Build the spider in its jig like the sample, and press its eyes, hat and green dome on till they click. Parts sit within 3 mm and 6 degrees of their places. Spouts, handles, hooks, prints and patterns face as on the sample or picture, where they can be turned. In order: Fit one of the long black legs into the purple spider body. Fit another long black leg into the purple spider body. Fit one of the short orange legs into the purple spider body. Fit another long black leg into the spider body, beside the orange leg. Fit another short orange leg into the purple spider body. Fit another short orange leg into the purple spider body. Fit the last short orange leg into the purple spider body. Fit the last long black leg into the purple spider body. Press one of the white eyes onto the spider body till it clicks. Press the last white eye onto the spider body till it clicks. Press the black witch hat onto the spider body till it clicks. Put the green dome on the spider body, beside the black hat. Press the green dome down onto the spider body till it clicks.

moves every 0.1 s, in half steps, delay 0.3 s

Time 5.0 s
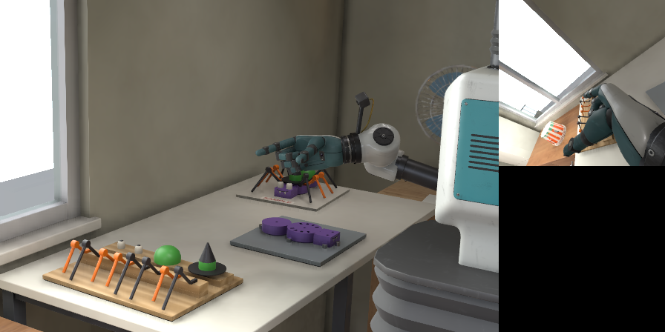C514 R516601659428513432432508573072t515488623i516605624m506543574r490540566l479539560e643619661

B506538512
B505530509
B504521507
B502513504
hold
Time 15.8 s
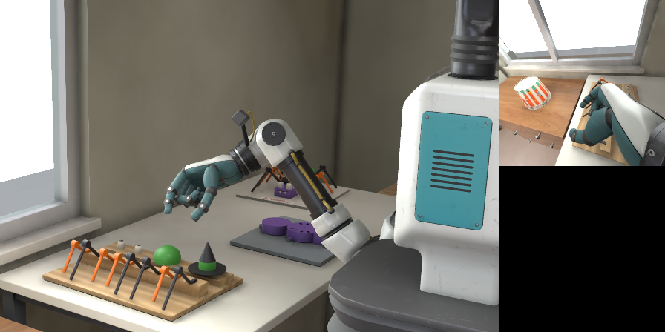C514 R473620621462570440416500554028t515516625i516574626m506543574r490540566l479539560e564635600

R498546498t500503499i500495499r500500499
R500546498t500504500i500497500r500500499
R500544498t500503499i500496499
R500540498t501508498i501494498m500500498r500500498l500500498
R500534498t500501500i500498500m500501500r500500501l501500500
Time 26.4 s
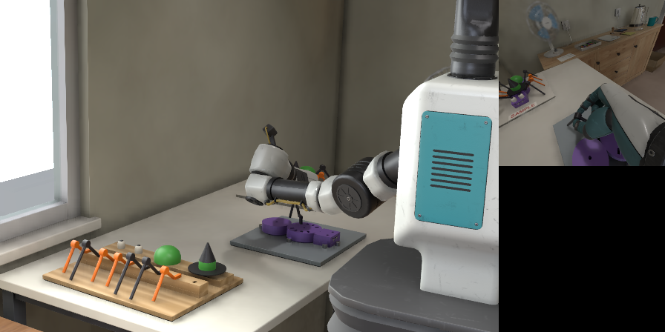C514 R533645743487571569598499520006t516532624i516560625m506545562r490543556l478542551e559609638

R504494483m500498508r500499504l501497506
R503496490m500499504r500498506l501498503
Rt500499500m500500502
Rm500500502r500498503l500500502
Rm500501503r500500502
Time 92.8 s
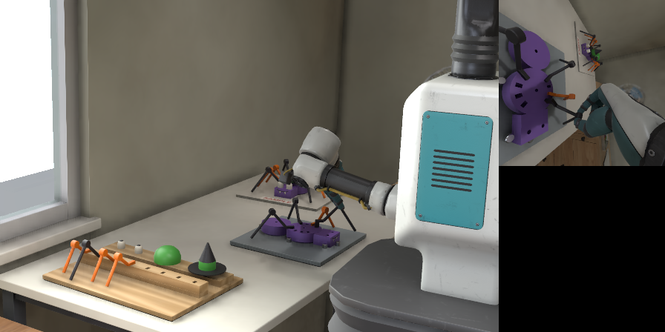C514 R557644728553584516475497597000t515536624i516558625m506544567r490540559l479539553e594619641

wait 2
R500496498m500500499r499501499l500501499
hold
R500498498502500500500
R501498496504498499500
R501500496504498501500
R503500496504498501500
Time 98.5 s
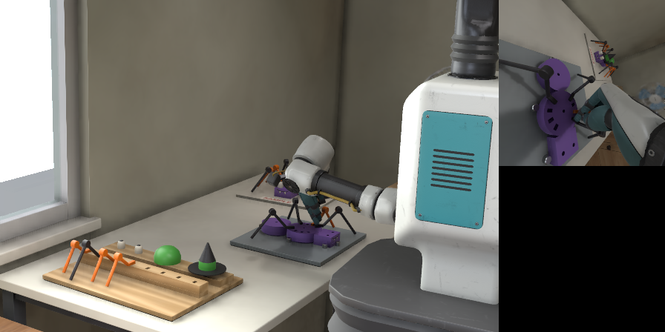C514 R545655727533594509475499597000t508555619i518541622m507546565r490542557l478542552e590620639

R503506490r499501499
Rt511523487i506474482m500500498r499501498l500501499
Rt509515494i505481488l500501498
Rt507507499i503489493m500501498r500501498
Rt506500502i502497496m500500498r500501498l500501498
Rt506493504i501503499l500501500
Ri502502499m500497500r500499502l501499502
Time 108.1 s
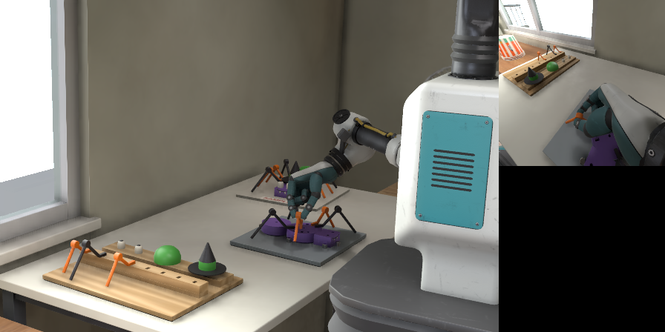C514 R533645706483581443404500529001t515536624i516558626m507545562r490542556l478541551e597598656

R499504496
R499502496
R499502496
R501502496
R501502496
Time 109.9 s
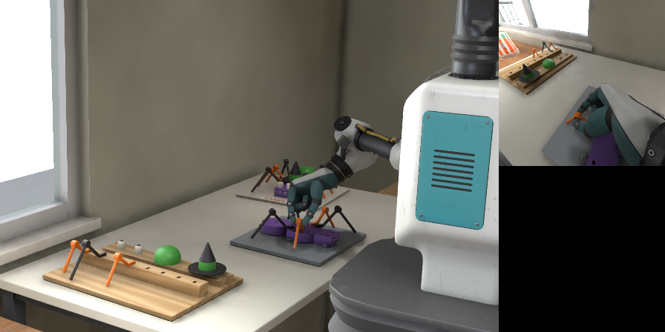C514 R533648706481581445405500532004t515533625i516560626m507545562r490542556l478541551e600599655

R505494509r500500503l501500502
Rm500501504r500500502l501500502
Rm500500502r500500502
Rm500500502r500500502l500500502
Rr500500502
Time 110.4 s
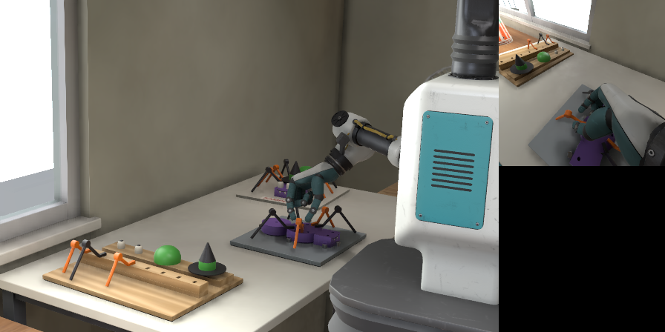C514 R535647711486588455405500530009t515530624i516564625m507543571r490540562l478539556e599599655

R502496500504498499500t500505500i500497501r500500502l500500502
R503496506510498497500
R503498510514498496500t500505500i500496500
R505500509514496496500t500505500i501493500
R505502509514496496500t500505500
R503504508512498496500t500505500i501494500
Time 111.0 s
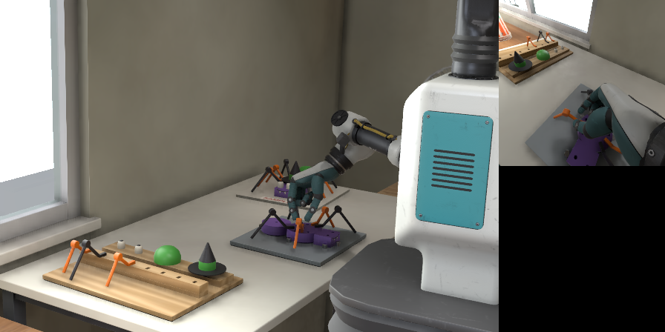C514 R535647713487590458404500529004t515533625i516561626m507543574r490540566l478539559e599598655

R502508504508498497500t500505500i501494499
R502512500t499505500i500495499
R500512498502500500500t500510496i501489496r500500499l501500499
R500512498t502523489i504476489m500500497r500500497l501500498
R502510498t502517493i503482493l501501497
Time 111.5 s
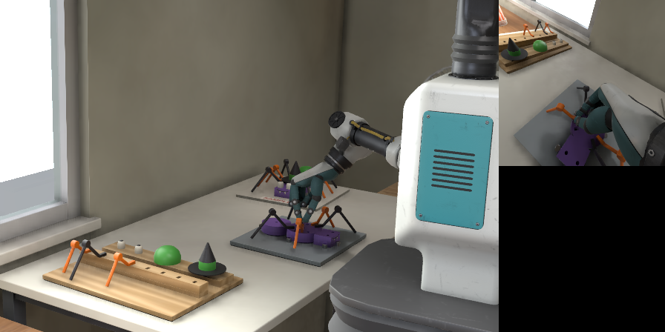C514 R536650716491594466403500526000t515540625i517553626m507543574r490540566l478539560e598599655

R502512498t504528486i506471485m500500497r500500497
R501516496t506538477i508461474m500500497r500500497l501500498
R501518496m500500497r500500497l500500498
R501516496m500500497r500500497l500500498
Rm500500497r500500497l500500498
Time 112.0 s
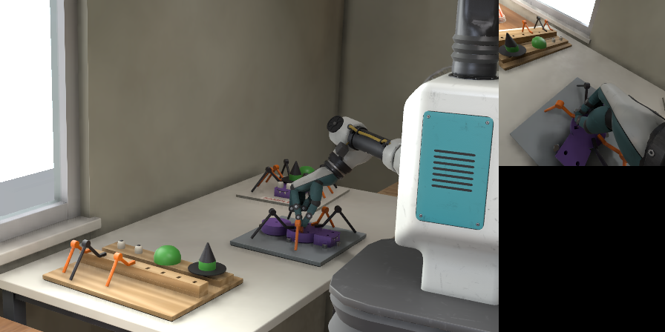C514 R536653716491594467404500526000t515542624i518550625m507543570r490540562l479540557e596600655

R499506494m500500497l500501498
Rm500500497r500501498l500501498
Rm500500497r500501498l500501498
Rt508537478m500501498l500501498
Rr500501499
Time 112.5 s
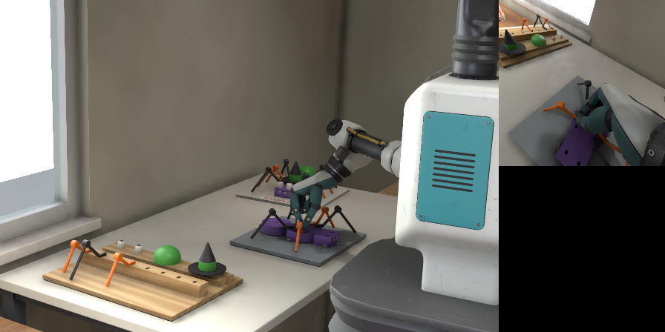C514 R536655716491594467404500527000t513543623i517550625m507544566r490540559l479540553e594600655

R501502496t508536478i508463475
R501490496t506526486i505474484m500500502r500500501l500500501
R502472498502502500500t504504497i501496496m500500506r500499503l501498505
R505446507508510497500t503487501i498513500r500499507
R510428517517518494500t503486502i498514501m500500506l501498506
R518434528529534488500t501488502i498512501m499500506r500500504l500499504
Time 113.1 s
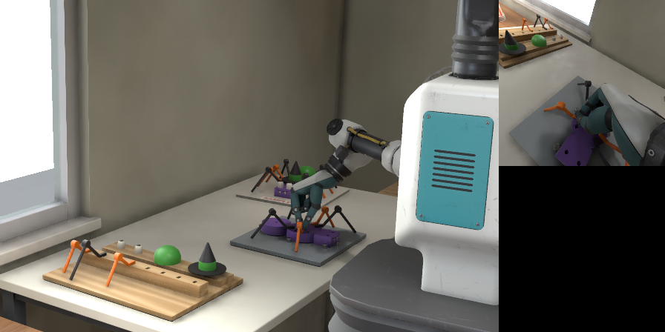C514 R536654716491594467404500527000t512543623i517550625m507544564r490541557l478541552e595600655

R522452533538546483500m500499504r499501503l500500503
R524474531540550479500m500499503r500500502
R522486527537548475500t500499500r500500502
R523494521535546473500
R524498515531546472500
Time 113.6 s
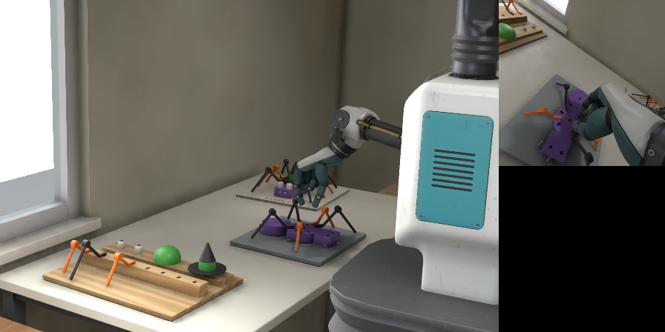C514 R540641724496599491414501551009t515530625i515564625m506544573r490540565l479539559e612596655

R525500509527544472500
R525500503522540471500
R524498499518536471500
R526500495516534472500
R525502493513532474500
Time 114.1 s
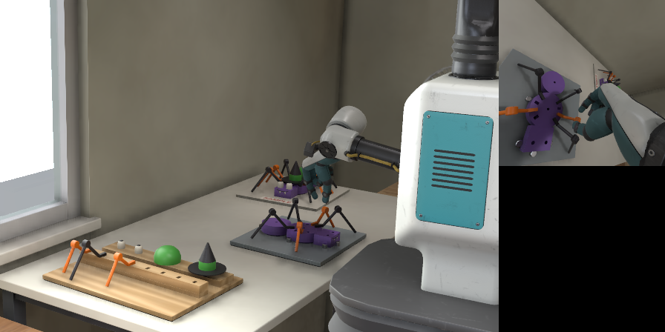C514 R547640730520597515440500580010t515529624i515564625m507543574r490540566l479539559e612605650

R523502491511530474500
R521500489507526477500
R519502489505522479500
R515512490504516483500
R509522491503510490500
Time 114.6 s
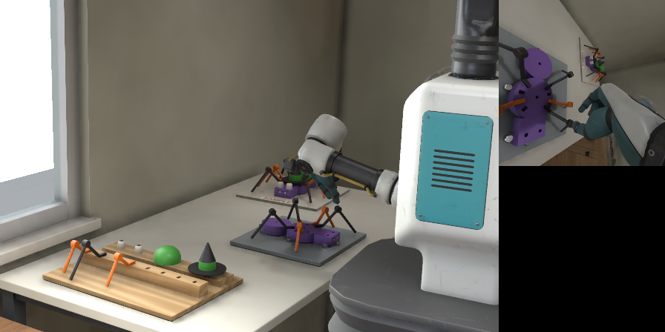C514 R554640729545587518465499594010t515529624i515564625m507543574r490540566l479539559e598615644

R503524494
R502522498
R502514498
hold
hold
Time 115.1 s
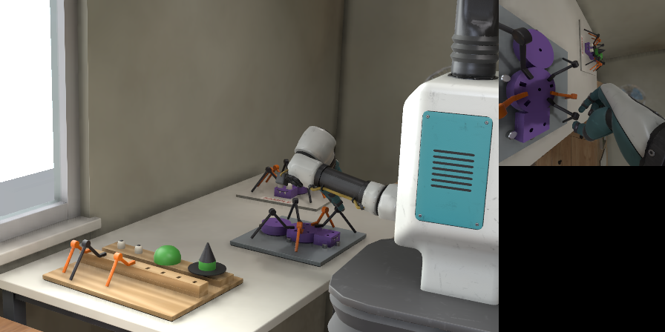C514 R557645728555582515475500597010t515529624i515564625m507543574r490540566l479539559e591619641

hold
hold
hold
R498494500
hold
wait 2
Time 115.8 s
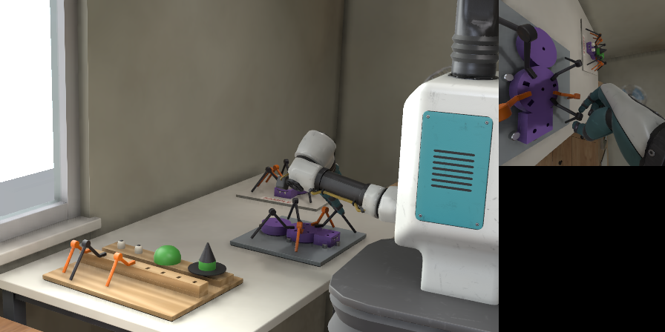C514 R557647728555582515474500597010t515529624i515564625m507543574r490540566l479539559e591619640

R501498496t500506500i500496500
hold
R502498498i500496500
Rt500505500i501496500
Rt500505500i501496500
R500496498t500500499i500497500
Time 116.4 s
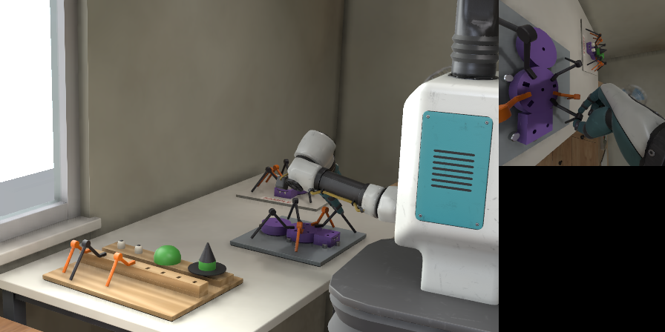C514 R557647728555582515474500597004t515533625i515561625m507543574r490540566l479539559e591619640

R500498498t500504498i500496498m500500499
Rt501508497i501492497m500500497r500500497l500500498
R502498498t501513496i502490496
Rm500500497r500500497l501500497
Rm500500497r500500497
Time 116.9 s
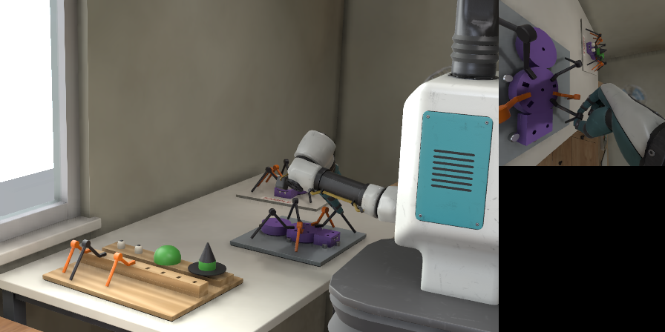C514 R557647728555582515474500597001t515535624i516559625m507543574r490540566l479539559e591619640

R500496498t501511497m500500497r500500497l501501498
Rm500500497r500500497l500500498
R500498498m500500497r500500497l500500498
R502500498
Rm500500497r500501497l500501498
hold
Rt502510497m500500497l500501498
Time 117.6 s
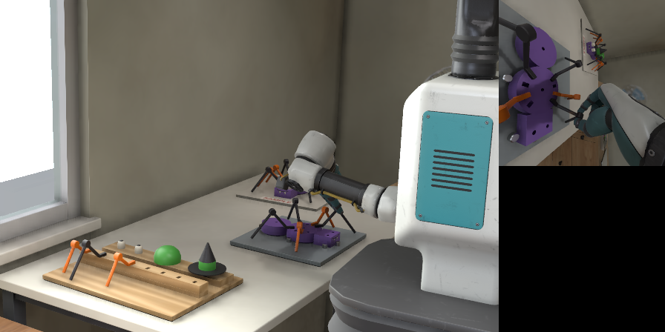C514 R557647728555582515474500597000t515536624i516559625m507544568r490540560l479540555e591619640

hold
Rm500501498r499501499l500501499
Rt502508498i501492498
R499500496t500503499i500497499m500500501r500501500
Rt500499500i500501500r501499501l500499501
Rt500497500i500503500
R500496498t501496500i500503500
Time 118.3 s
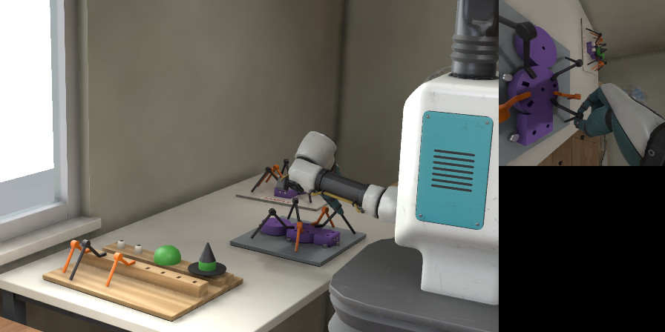C514 R557648728555582515474500597000t515537624i516559625m507544563r490542557l478541552e591619640

R502480498
R498462496t500496500i500501500m500500502r500500502l501500501
R482452484501498504500r499500504l501499504
R459456467499494508500m499499507l500499503
R430470445496486515500i499501500
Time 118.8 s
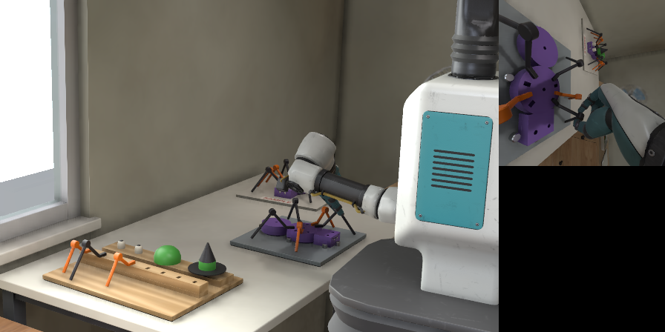C514 R557647728555582514474500597005t515533624i516562625m507544564r491541558l478540552e591619640

R408484429492482519500m500500503r500500502l500500502
R397494423491480521500m500500502r500500502
R393496421491480521500m500500502r500500502
R393496421491480521500r500500502l500500502
R395496419491480521500m500500502r500500502
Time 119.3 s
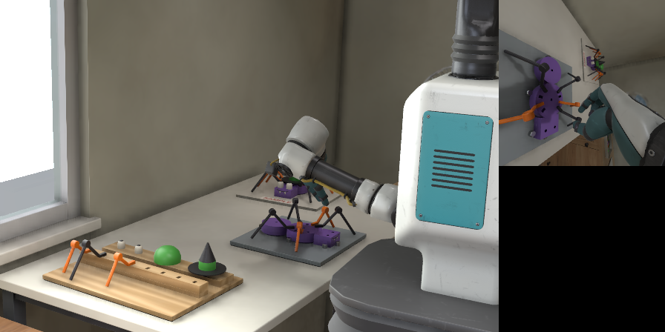C514 R544639719546587516467500594008t515530624i515564625m506543571r490540562l478539556e587621638

R395494421489480522500m500501502r500500502
R395496421488480520500r500500502l501500501
R393494421486480520500
R393496419486480520500
R393496421486480520500
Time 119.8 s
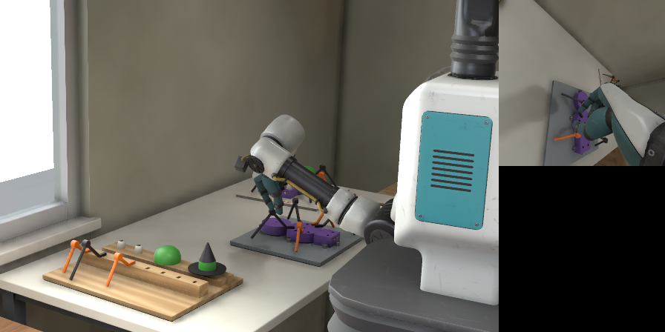C514 R516640699526595515450500587008t515530624i515564625m506543573r490540565l478539559e572626626

R393496421486480520500
R393496423484480518500
R395496423484480518500
R393496421482480518500
R393496423482480516500
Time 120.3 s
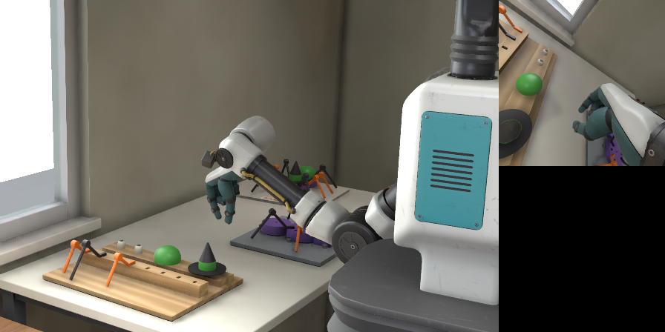C514 R487640679508599507436500577009t515530624i515564625m506543574r490540566l479539559e556626614

R393496423482480516500
R395498425484480516500
R402498428484482514500
R413498437485484512500
R438506454489490509500
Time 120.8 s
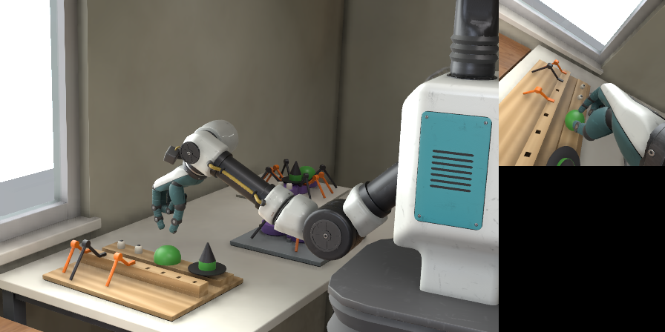C514 R459639659494599491423501564009t515530624i515564625m506543574r490540566l479539559e542619605

R462514471493494507500
R484510486
hold
R502496498
hold
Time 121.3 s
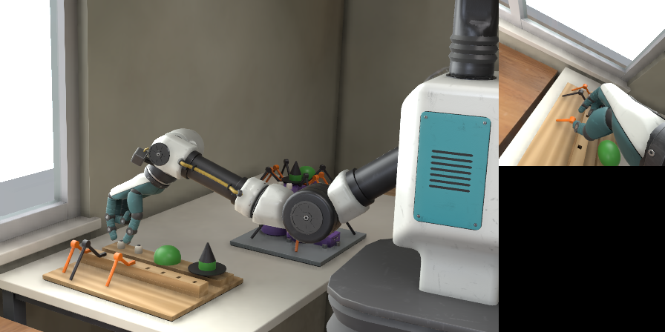C514 R439641645487597479416500555009t515530624i515564625m506543574r490540566l479539559e533611601

hold
hold
R502512498
R502528498
R502538498
R502534498
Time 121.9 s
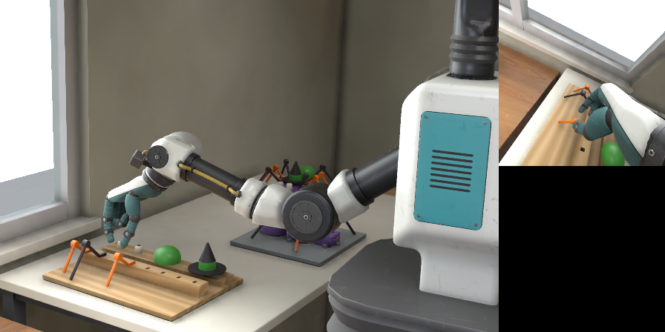C514 R439642645486597479416500554009t515530624i515564625m506543574r490540566l479539559e533611601

R502520498
hold
hold
hold
R502496498t500505500i500495500
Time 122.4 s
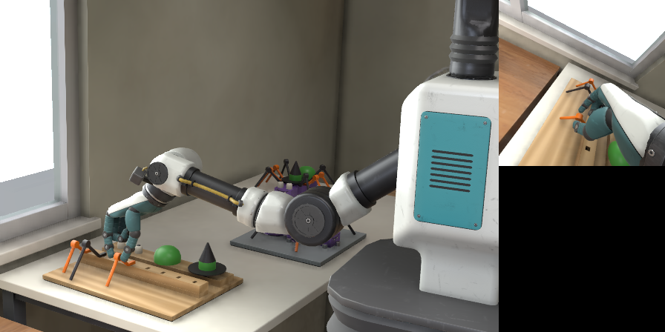C514 R439650645486597479416500554009t515530624i515564625m506543574r490540566l479539559e534612601

R502498498
Rt500505500i501495500
Rt500504500i501495500
Rt500501500i500498500
R500494498t500504498i500495498m500500499r500500499
R500482498t501509497i501492497m500500497r500500497l500500498
R502464498t501512496i502489496
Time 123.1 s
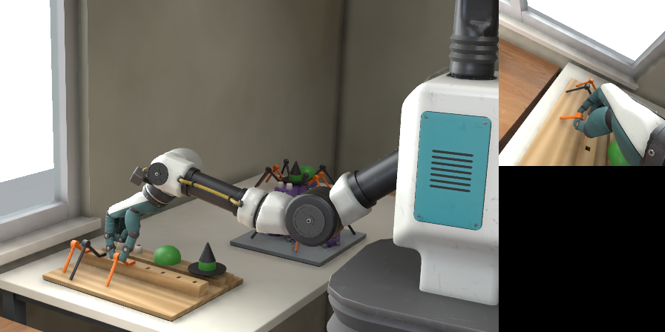C514 R439650645486597479416500554002t515534624i516560626m506544574r490540566l479539559e534613601

R508446503m500500497r500500497l500500497
R522440513m500500497r500500497
R553446535498502500500m500500497r500500497l501501498
R582458558498506500500m500500497r500500497l501501498
R600474574498508500500
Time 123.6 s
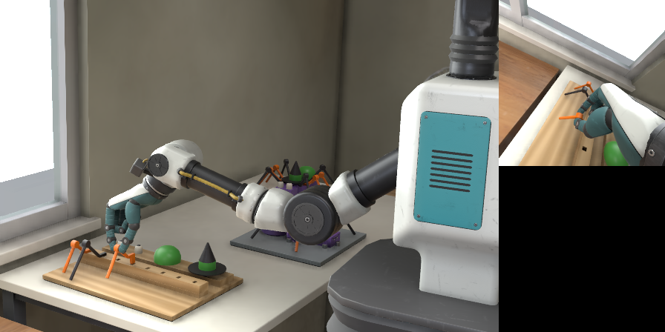C514 R439644645486597479416500554000t515536624i516558625m506544571r490540563l479539557e534612601

R605486579498508500500t502511497m500500497r500500497l500500498
R605494577498508500500
R607496577500508500500m500500497r500501497l500500498
R607496577500506500500
R607496577500506500500m500500497l500501498
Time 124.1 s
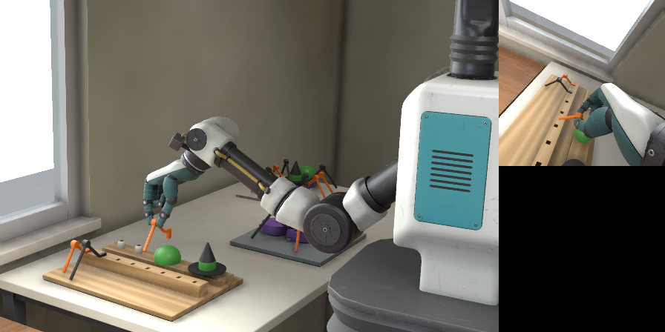C514 R459636660484596478419500558000t515536624i516558625m507544567r490540560l479540554e546619612

R607496579498508500500
R607496579498508500500m500501498r499501499
R607496579498508500500
R607496577500508502500
R605498577500508502500
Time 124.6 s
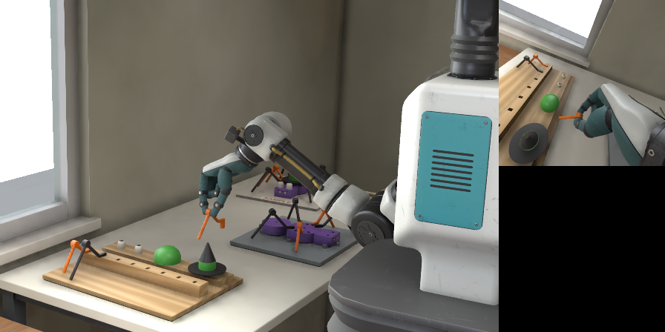C514 R486636681482596479423500564000t515536624i516558625m507544563r491541557l479541551e571623631

R605500577498508500500
R594510568498508500500
R578522556500506500500
R551534536
R524536517500502500500
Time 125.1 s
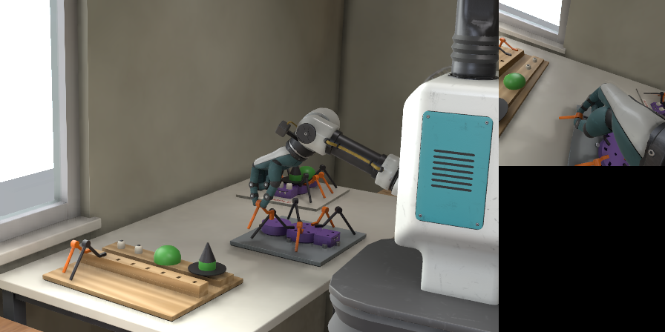C514 R513636702480596479428500569001t515536624i516558625m507545562r490542556l478541551e603611647

R508524503
hold
R500498498502500500500
hold
hold
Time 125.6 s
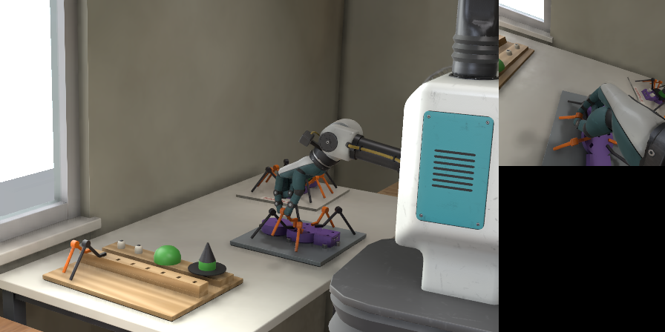C514 R525644710479596479430500571001t515536624i516558625m507545562r490542556l478541551e613605650

R501502496504504499500
R501506496508506499500
R499508496
R499504496
R500502498
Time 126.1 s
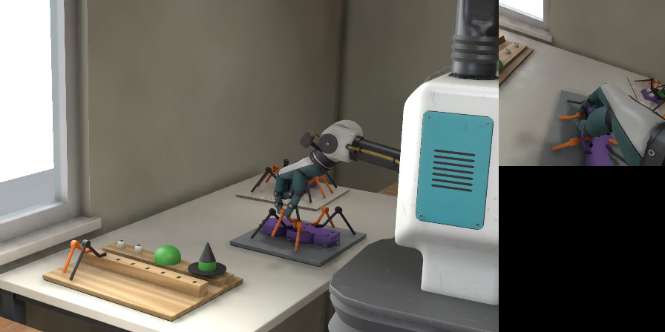C514 R525644711479596481430499572001t515536624i516558625m507545562r490542556l478541551e613605650

R500502498
R500504498
R500504498
hold
hold
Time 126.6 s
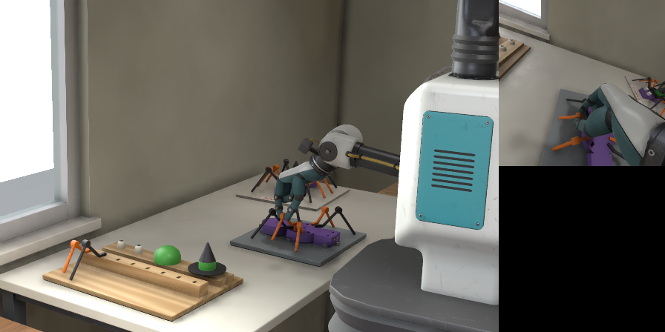C514 R525647711479596484432498573001t515536624i516558625m507545562r490542556l478541551e613607648

hold
R502502498
R502504498
hold
R502502500
hold
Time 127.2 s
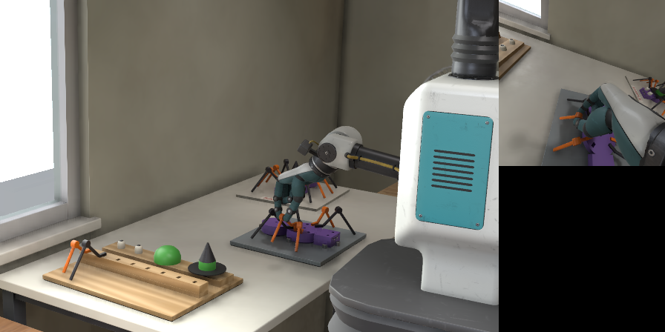C514 R524647710479596484432497573001t516536624i516558625m507545562r490542556l478541551e613607648

hold
R502502500t500505498i501495498
Rt499500500i500499500
R502502500t500498500i500502500
Rt499496500i499504500
R506494503t500496500
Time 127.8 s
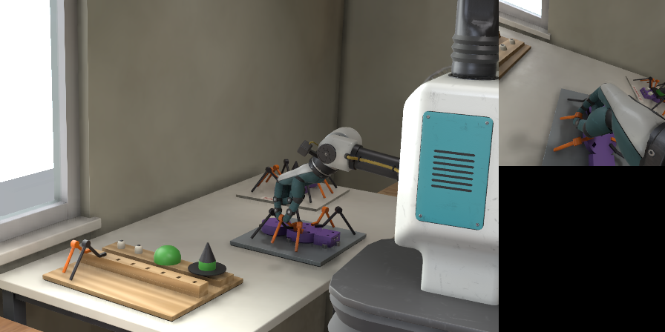C514 R524648710479596484432497573001t517536624i516558625m507545562r490542556l478541551e613608648

R513488510
R518488514500498500500t500498500i500502500m500499505r500500503l500500503
R518490514t499499500i500501500m500499504r500499504l500499503
R511494509500498498500m500499508r500498508l501498506
Rm500500505l501498504
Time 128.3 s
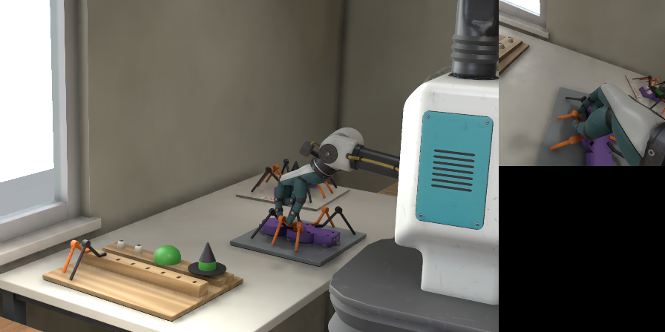C514 R526648712479596484432498573007t516531624i516562625m507545562r490542556l478541551e614606648

Rl500500503
R499496496m500500502r500500502l500500502
Rm499500502r500500502
R504496499t500505500i500496500m499500504l501499502
R507498505
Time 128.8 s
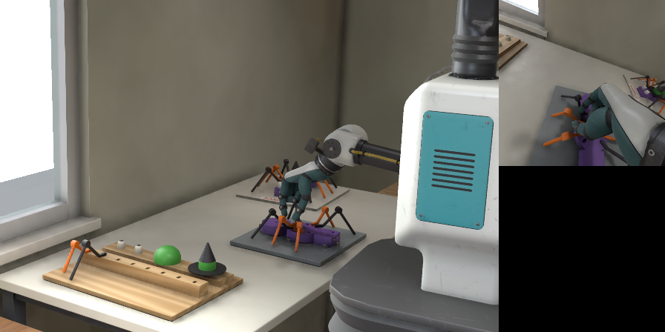C514 R528647714480597483431499572008t516530624i516563625m507544570r490540564l479539557e614604650

R511500509i500495500m500500502
R511500511498498498500t499504500i500495500
R511502509t499504500i500495500
R509506507t500504500i501495500
R509510505t500505500i501495500
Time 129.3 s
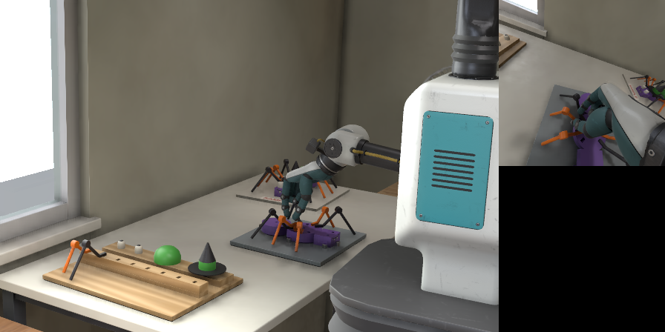C514 R530647715480597483431498572002t516534624i516560625m506544574r490540566l479539560e615604650

R504512501t500505500i501495500
R502512498t500502500i500497500
R502512500t501512496i502487495m500500499r500501499l500501499
R504512501t502517494i503483493m500500497r500500497l501500497
R504514499t503527488i505473487
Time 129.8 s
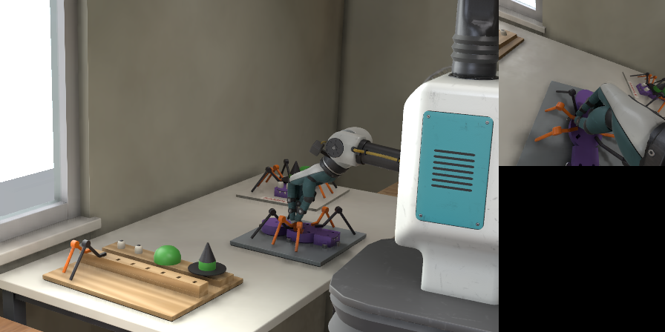C514 R532650718481596482430500571000t515540625i517553626m506544574r490540566l479539560e614604650

R502516498t505539478i508462476m500500497r500500497l501500497
R502520498t506540476i509461474m500500497r500500497l500500497
R502518498t504531484i506470483m500500497r500500497
R500512498t503527487i505474486m500500497r500500497l500500498
R500508498t505533482i507468481m500500497l500501498
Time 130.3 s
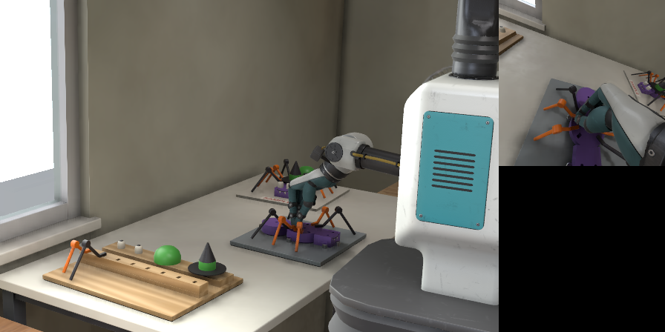C514 R532653718481596482430499571000t515542624i517550625m506544571r490540563l479539557e613605649

Rm500500497r500501498
Rt505535481i507467480m500500497
Rm500501498l500501499
Rr500501499
R500502498t505534482i507468481
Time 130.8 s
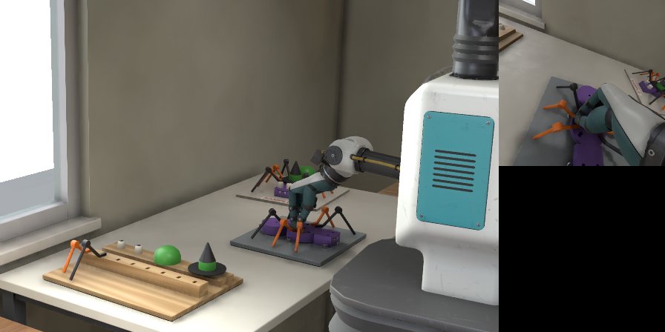C514 R532655718481596482430499571000t515542624i517550625m506544567r490540559l479540553e612606649

R500490498t504524488i505478488m500500502r500501501l500500501
R499472496502498498500t502503497i501498497m500499506r500499504l500500503
R499450490511492491500t501488500i498513500m500500506l501497505
R497440480520484481500t501487500i498514500m500500506r500499507l501498506
R496450472527478476500t500488501m500499504
R496468468531474474500m500499503
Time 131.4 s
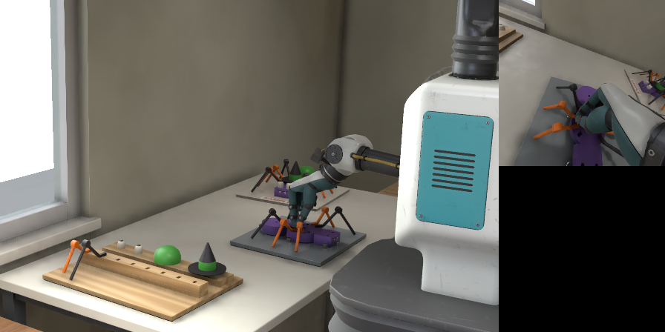C514 R532653718481597482430500571000t514542624i517551625m506544567r490541559l478541553e613605650

R496486470533474474500
R498494472533476476500
R498498472532478480500
R499498474532478482500
R499498474530480484500
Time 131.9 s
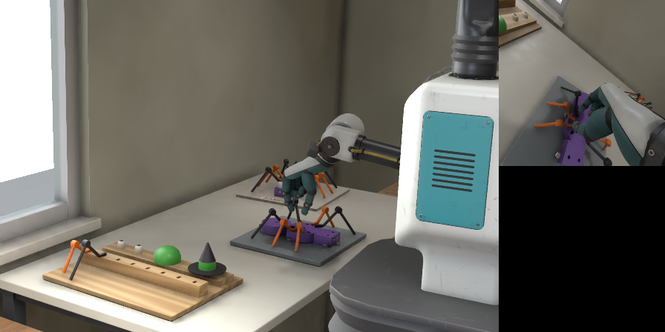C514 R532644713502600504418500557010t515529624i515564625m506543574r490540566l479539559e615604650

R499498476528480486500
R499498476527482488500
R499500480527484490500
R501502480525484491500
R502504482523484491500
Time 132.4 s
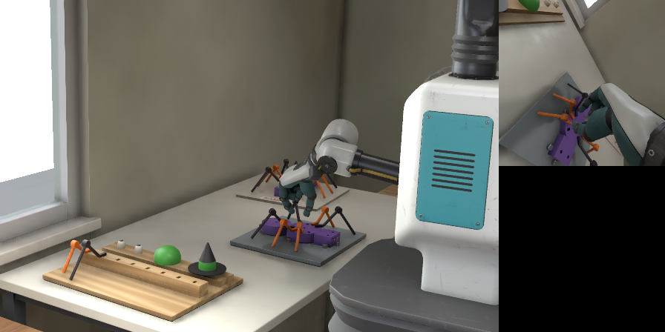C514 R533643709514594530409500542011t515528624i515564625m506543574r490540566l479539559e617610645

R500510484517488494500
R499520490512494496500
R499526494506496499500
R500526498
R500516498
